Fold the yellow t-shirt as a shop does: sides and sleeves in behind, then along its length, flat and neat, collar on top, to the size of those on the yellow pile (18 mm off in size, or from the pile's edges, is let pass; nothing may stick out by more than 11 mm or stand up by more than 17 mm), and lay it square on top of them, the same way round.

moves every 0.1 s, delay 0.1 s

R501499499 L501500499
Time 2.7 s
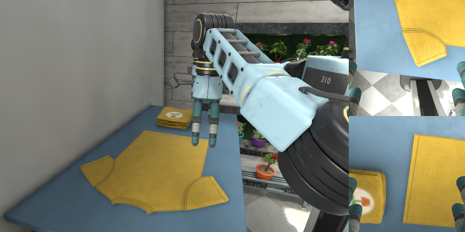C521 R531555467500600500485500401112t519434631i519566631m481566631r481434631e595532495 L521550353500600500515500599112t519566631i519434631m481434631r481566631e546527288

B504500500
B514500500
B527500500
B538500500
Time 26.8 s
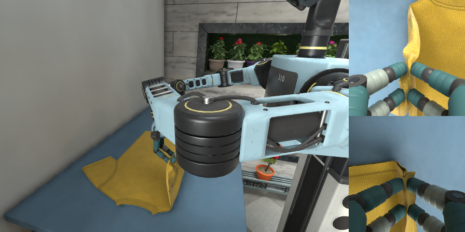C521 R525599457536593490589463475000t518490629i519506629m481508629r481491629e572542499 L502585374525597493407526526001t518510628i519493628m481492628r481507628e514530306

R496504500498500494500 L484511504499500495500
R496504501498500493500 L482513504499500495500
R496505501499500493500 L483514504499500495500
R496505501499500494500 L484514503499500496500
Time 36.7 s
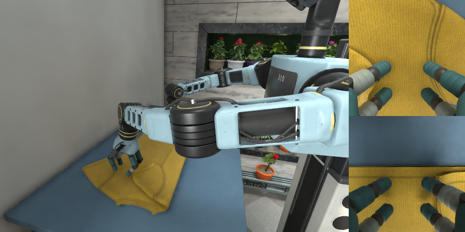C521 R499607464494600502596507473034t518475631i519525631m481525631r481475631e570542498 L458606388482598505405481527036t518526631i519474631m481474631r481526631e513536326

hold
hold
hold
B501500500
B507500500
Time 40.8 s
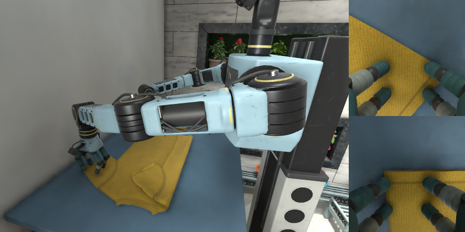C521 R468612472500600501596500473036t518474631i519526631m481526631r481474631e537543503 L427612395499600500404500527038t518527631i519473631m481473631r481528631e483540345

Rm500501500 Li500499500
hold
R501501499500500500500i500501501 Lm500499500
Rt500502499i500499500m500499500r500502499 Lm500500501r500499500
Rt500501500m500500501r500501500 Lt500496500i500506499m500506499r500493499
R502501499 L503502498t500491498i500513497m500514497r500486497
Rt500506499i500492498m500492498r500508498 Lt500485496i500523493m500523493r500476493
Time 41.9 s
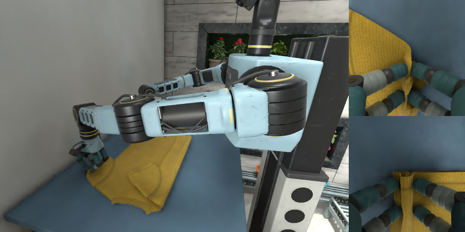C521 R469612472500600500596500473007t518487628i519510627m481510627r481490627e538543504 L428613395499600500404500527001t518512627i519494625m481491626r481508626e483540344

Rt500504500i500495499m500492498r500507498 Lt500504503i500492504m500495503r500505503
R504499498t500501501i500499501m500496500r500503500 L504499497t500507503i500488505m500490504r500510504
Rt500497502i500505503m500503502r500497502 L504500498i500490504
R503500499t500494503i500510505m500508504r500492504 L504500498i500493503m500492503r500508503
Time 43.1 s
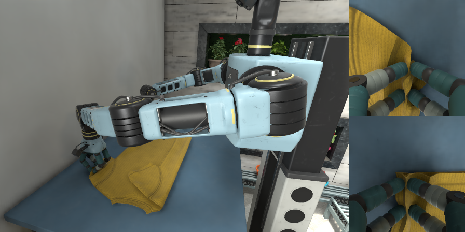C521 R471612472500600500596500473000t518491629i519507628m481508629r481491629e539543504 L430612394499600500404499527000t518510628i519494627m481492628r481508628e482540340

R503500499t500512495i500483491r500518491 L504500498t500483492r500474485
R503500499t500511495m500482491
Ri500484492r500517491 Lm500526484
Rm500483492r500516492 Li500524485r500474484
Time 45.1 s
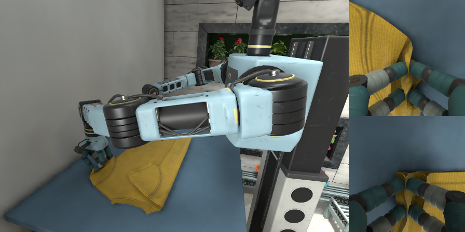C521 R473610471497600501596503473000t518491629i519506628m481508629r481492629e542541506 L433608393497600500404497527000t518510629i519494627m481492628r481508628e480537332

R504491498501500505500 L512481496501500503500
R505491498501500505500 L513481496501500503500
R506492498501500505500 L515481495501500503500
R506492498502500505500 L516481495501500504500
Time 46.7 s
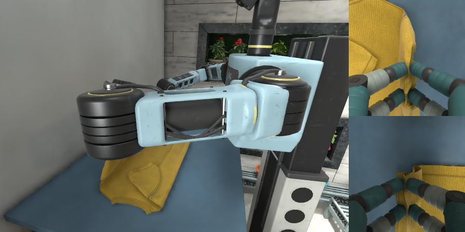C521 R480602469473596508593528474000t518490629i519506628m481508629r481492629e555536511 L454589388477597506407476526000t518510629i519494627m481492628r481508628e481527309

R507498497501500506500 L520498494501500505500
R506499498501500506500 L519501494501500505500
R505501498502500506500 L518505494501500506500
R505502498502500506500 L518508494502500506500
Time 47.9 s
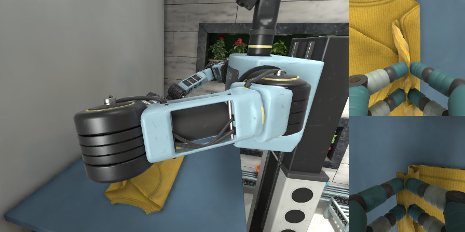C521 R483604468457589512586545476000t518490630i519506628m481508629r481492629e561534511 L469596383461591510412459525000t518510629i519494627m481492628r481508629e483532303

R503505499501500505500 L513514496502500504500e501506499
R503505499501500505500 L512515496502500504500e502509499
R503505499501500505500 L511516496501500504500e501509499
R503505499501500504500 L510516496501500504500
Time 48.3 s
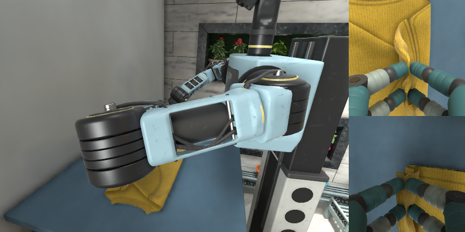C521 R484606468452587513584550476000t518490630i519506628m481508629r481492629e562535511 L472600382457589512414455524000t518510629i519494627m481492628r481508629e484534302

R502506499501500504500 L510517497501500504500
R502506499501500504500 L509516497501500504500
L507511498
hold
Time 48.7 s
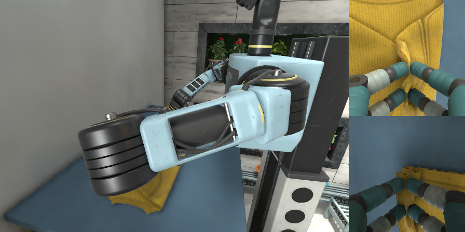C521 R484608468449585514581553477000t518490630i519506628m481508629r481492629e563535511 L475605381453587513416451524000t518510629i519495627m481492628r481508629e484537303

L503502499
R501500499
Lm500526484
hold
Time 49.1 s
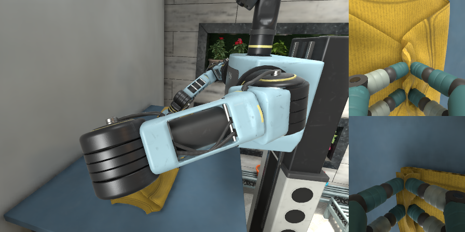C521 R484608468448584515581554477000t518490630i519506628m481508629r481492629e563535511 L475607381452587513416450524000t518510629i519495627m481492628r481509629e484538303

hold
hold
L500500500
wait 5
R502500499 L502500499
L504501498500501499500
R503500498500500499500 L506501498
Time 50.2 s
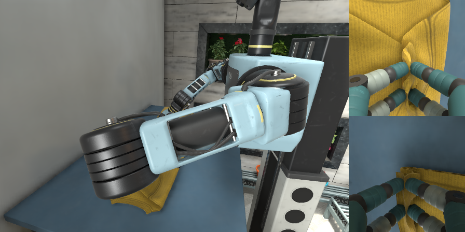C521 R484608468448584515581554477000t518490630i519506628m481508629r481492629e563535511 L475607382452587513416450524000t518510629i519495627m481492628r481509629e484538303

R504499498 L507501497500500498500
R504499498 L507500497500500498500
R504499498500500498500 L506500498499500497500
R504499498 L506500498499500497500
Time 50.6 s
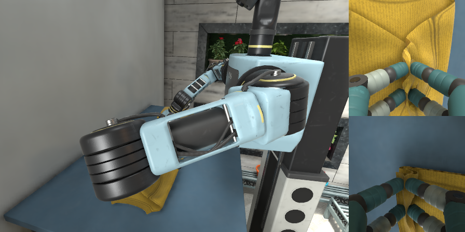C521 R485608468448584515581554477000t518490630i519506628m481508629r481492629e563535511 L477607381454588513416452524000t518510629i519494627m481492628r481509629e485538302

R504499498500500498500t500518490i500476485m500474483r500527483 L506499498499500497500
R504498498500500498500t500517491i500478487m500476485r500524485 L506499498499500497500
R504498499499500498500t500514493i500482490m500480489r500520488 L505499498499500497500t500483492i500522487m500524486r500475485
R504498499499500498500t500510496i500487494m500485493r500515492 L505499498499500497500t500486493i500519489m500521488r500478487
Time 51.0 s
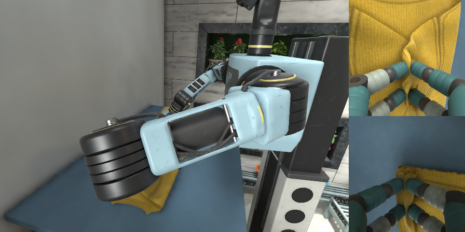C521 R486608467450586514583552477000t518490630i519506628m481508629r481492629e563535511 L479607380457589512414455525000t518510629i519494627m481492628r481509629e485538302

R504498499499500498500t500509496i500489495m500487494r500513493 L505499498499500497500t500487494i500517491m500520490r500480489
R504498498499500497500t500506498i500493497m500492496r500509496 L505498498500500497500t500491496i500512494m500514493r500485493
R504498498t500498500i500504501m500502500r500498500 L505498499500500497500t500501500i500498501m500500499r500499499
R504497498500500497500t500493502i500511503m500509502r500492502 L505498499500500497500t500507502i500489503m500491502r500508502
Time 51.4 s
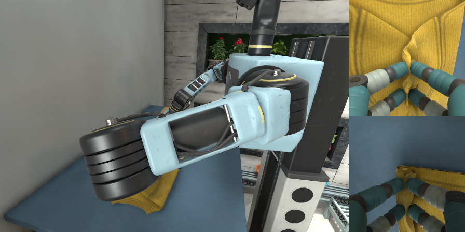C521 R487608467453587513584549476000t518490630i519506628m481508629r481491629e563534512 L480607380460591511413458525000t518511629i519494628m481492629r481509629e485538302

R504497498500500497500t500491502i500513503m500511502r500490502 L504497499499500497500t500510502i500485503m500487502r500512502
R504497498499500496500t500490501i500513502m500512501r500488501 L504497498499500496500t500511502i500485503m500486503r500514503
R504497498499500496500t500495500i500507501m500507501r500493501 L504497498499500496500t500506500i500491501m500491501r500509501
R505497498499500496500t500493500i500507500m500508500r500492500 L504497499499500496500t500506500i500492500m500492500r500508500
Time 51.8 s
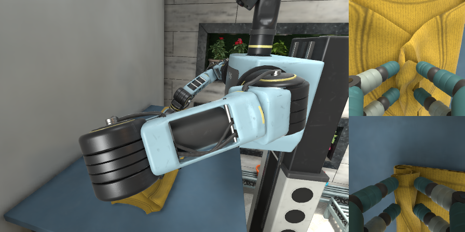C521 R488607466456589513585546476023t518480631i519519631m481519631r481481631e563534512 L482606380463592510411462525025t518521631i519480631m481480631r481520631e485537302

R505497499499500496500i500505500m500505500r500495500 L503497499499500496500i500495500m500495500
Lm500497500r500503500
L502498499
R501499499
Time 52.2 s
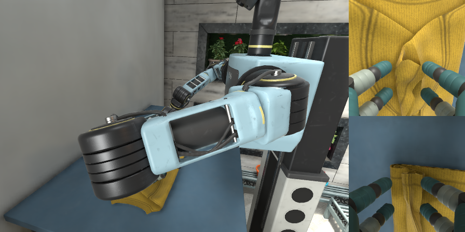C521 R490606466459591512587542475034t518475631i519525631m481525631r481475631e563534512 L482605380467594509410466526035t518525631i519475631m481474631r481526631e485537302

hold
hold
hold
R499501500499500496500 L499502500499500497500
R498503500498500492500 L497504502498500494500
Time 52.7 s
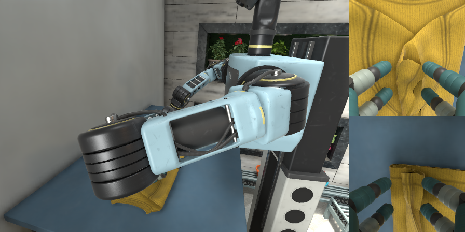C521 R490606466460591511588541475034t518475631i519525631m481525631r481475631e563534512 L483605380468594509409466526035t518525631i519474631m481474631r481526631e484537302

R496504500497500489500 L496505503498500492500
R496505500497500488500 L495505503498500491500
R497505500497500488500 L496504503498500490500
R498504500497500488500 L498504502498500490500
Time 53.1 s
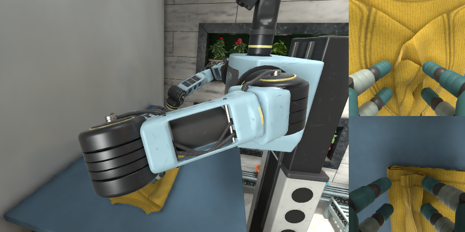C521 R488608467471595508592530474034t518475631i519525631m481525631r481475631e559536511 L481607381476597506407476527035t518526631i519474631m481474631r481526631e484537303

R499503500497500489500 L499503502498500491500e497497506
R499502500497500489500 L500503501498500492500
R500502500497500489500 L500501501498500492500
R500501499497500490500 L501501500498500492500
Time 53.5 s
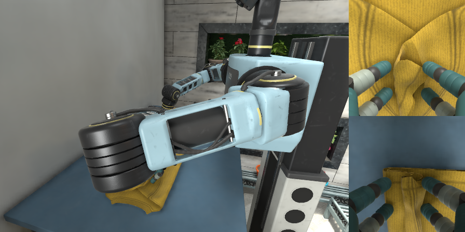C521 R488609467483598505595518473034t518475631i519525631m481525631r481475631e556537510 L481608381486599504405485527035t518526631i519474631m481474631r481526631e483536305

R501500499498500490500 L502500500498500492500
R503499498498500491500e488500497 L504500499498500493500
R506499498498500491500 L507500498498500494500
R509498497497500491500 L510500497498500494500
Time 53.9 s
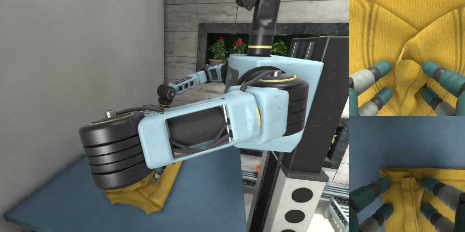C521 R489609466493600502596507473034t518475631i519525631m481525631r481475631e553538510 L482608381494600501404493527035t518526631i519474631m481474631r481526631e483536306

R511499496498500491500 L513499496499500494500
R512498496498500492500 L515499496499500494500
R513499496498500493500 L516499495499500494500
R514499496498500493500 L517499495498500494500
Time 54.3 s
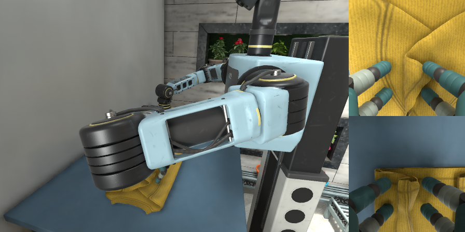C521 R492609465502600500596498473034t518475631i519525631m481525631r481475631e552538510 L486608380500600500404500527035t518526631i519474631m481474631r481526631e483537306

R514499496498500493500 L517499495498500495500
R514499496498500493500 L516499495498500495500
R513499496499500494500 L516499496499500495500
R513499496499500494500 L516499495499500494500
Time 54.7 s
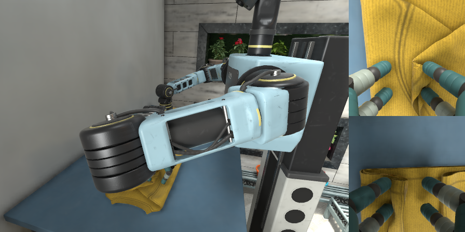C521 R497609464509600497596491473034t518475631i519525631m481525631r481475631e552538510 L491608379505600498404506527035t518526631i519474631m481474631r481526631e483537305

R513499496499500494500 L516499495499500494500
R514499496499500494500 L516499495499500494500
R514499496499500495500 L516500495499500495500
R514500496499500496500 L516500495499500496500
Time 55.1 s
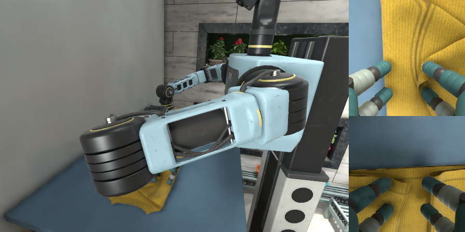C521 R501609463515599496595485473034t518475631i519525631m481525631r481475631e552538510 L496608378511599497405512527035t518526631i519474631m481474631r481526631e484538305

R514500496499500497500 L516499495499500496500
R513499496499500497500 L515498496499500497500
R512497496 L513497496
R512495496500500500500 L512495496
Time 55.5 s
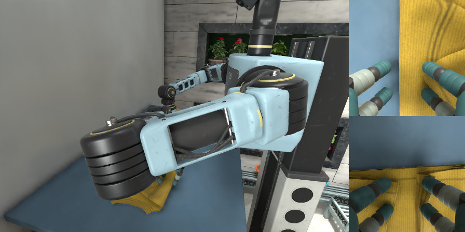C521 R505609462518598495595481473034t518475631i519525631m481525631r481475631e554537510 L500608376515599496405515527035t518526631i519474631m481474631r481526631e484539304

R511492497500500502500 L511491496
R510489497501500503500 L510489497
R507490498 L508490498
R504494498 L505494498
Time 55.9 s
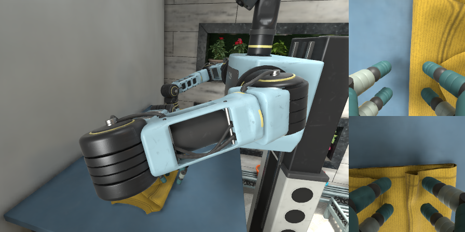C521 R507607461516599496595483473034t518475631i519525631m481525631r481475631e556536511 L503605375515599496405515527035t518526631i519474631m481474631r481526631e484538303

hold
R501499499
hold
hold
R501493494500493502500t500499500i500501500m500501500r500499500 L495494498501506501500t500501500i500499500m500499500r500501500
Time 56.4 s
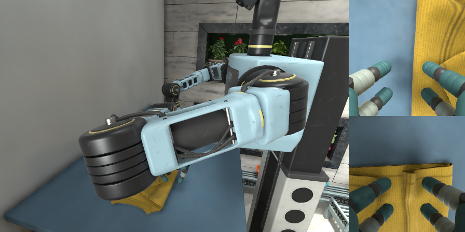C521 R508606461516599496595484473034t518475631i519525631m481525631r481475631e557535511 L504604375515599496405516527035t518526631i519474631m481474631r481526631e484538303

R500488487499487503500t500498500i500502500m500503500r500497500 L488488496502513502500t500502500i500498500m500498500r500502500
R499484481499482504500 L481483494503518503500
R498482478499480504500t500498500i500503500 L479481493503520504500t500502500i500498500m500498500r500502500
R498483477499479505500 L477481493503521504500
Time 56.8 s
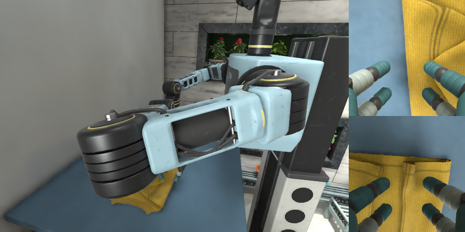C521 R507602457513599497598487488038t518473631i519527631m481527631r481473631e555536510 L499600374512599496410513542039t518527631i519473631m481473631r481528631e485535301

R499483476499479505500t500498500m500501500r500498500 L477482494503521504500t500502500i500498500
R499485474499479505500m500501500r500499500 L476483494503521504500i500499500m500499500r500501500
R499487473499479504500 L476484494503521503500
R498489472499479504500 L475485493503521503500
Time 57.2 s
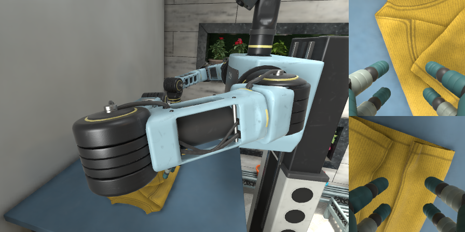C521 R506597449508600499599492511041t518471631i519528631m481528631r481472631e550537509 L491595372508600497421508561042t518529631i519471631m481472631r481529631e485531298

R498491471499479504500 L474486493503521503500
R499492470499479503500 L473486494502521502500
R500492468499479503500 L471486494502521502500
R500493466499479502500e467506484 L470486493501521501500
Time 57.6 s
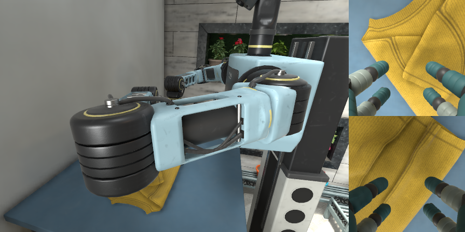C521 R505595441505600500594496533042t518471631i519528631m481528631r481472631e542540506 L483591371505600498437505577042t518529631i519471631m481471631r481529631e486529296

R500494464499479502500e465506481 L469487493501521501500
R500495462500479502500e463508478 L468487493501521501500
R500495461500479502500 L469488494501521501500
R500496461500479502500 L470490494501521501500
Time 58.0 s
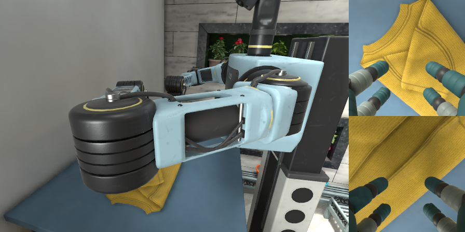C521 R505593431503600500586497551042t518471631i519528631m481528631r481472631e534542502 L474587369505600498453504588042t518529631i519471631m481471631r481529631e486527295

R501496461499479502500 L472492495501521501500
R501497462499479502500 L475494495501521501500e498495502
R500498463499479502500 L478496496501521501500e499495502
R499499464500479502500 L480497496501521501500
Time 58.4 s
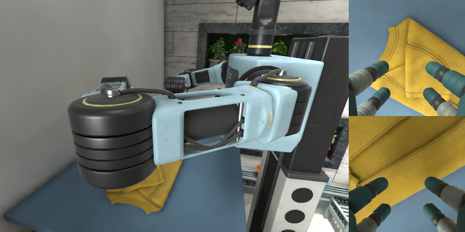C521 R504592419501600501573499569042t518471631i519528631m481528631r481472631e523545494 L465585368504600498474503597042t518529631i519471631m481471631r481529631e486526296

R499500465500479502500 L482499497501521501500
R499500465500479501500 L484500497501520500500
R499499466500480501500 L485500497501520500500
R499499466500480501500 L487501497501520500500
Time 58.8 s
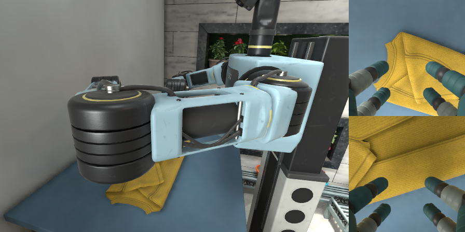C521 R503592407499600501553499585042t518471631i519528631m481528631r481472631e512546481 L459585367504600499499501600042t518529631i519471631m481471631r481529631e486525297

R499499466500480502500 L488501498501520501500
R498500466500480502500 L490502498501520501500
R498500468500481502500 L492503499501519500500
R499500477500486501500 L495502499501514500500
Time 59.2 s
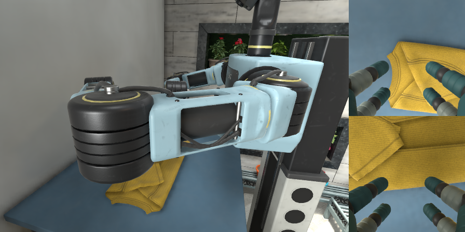C521 R502592398498600501536499593042t518471631i519528631m481528631r481472631e507546474 L455585366503600499518501598042t518529631i519471631m481471631r481529631e485525297

R500499487500491501500
hold
hold
hold
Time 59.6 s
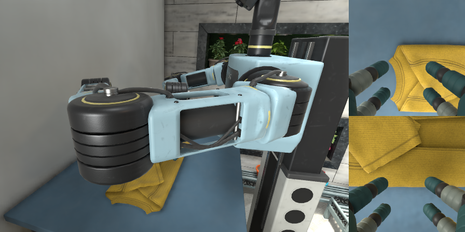C521 R502592393497600502527499596042t518471631i519528631m481528631r481472631e505546468 L454586366504600499527500596042t518529631i519471631m481471631r481529631e485526298

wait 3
R501500501 L501500501
hold
hold
R498501487 L501503502
R495502474 L500507503
R493504463 L500511504
